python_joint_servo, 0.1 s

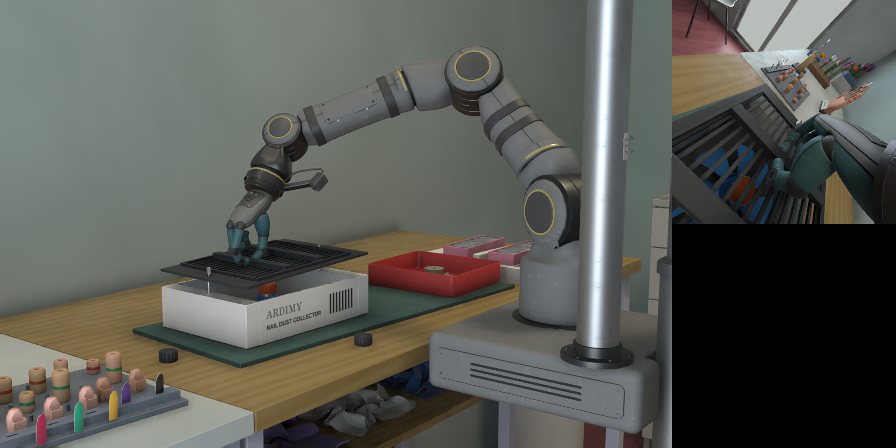R joints 22 41 55 89 2 50 -72, 474 234 104, 1 -1 -100, -2 100 -1, 4, tips 15 26 91, 16 48 93, 5 38 53. Torso joints 457. Base. Camera -517 1225 385, 63 -76 -15, -77 -63 -1
arm.servo_j([0.389, 0.722, 0.959, 1.554, 0.028, 0.875, -1.251])
arm.gripper.move(0.004)
arm.move_thumb(0.015, 0.026, 0.091)
arm.move_index(0.016, 0.048, 0.093)
arm.move_middle(0.005, 0.038, 0.053)
torso.move(0.457)
base.move(0.000, 0.000, 0.000)

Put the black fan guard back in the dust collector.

arm.servo_j([0.379, 0.751, 0.943, 1.568, 0.016, 0.840, -1.267])
arm.gripper.move(0.000)
arm.move_thumb(0.016, 0.047, 0.077)
arm.move_index(0.020, 0.028, 0.078)
arm.move_middle(0.005, 0.037, 0.053)
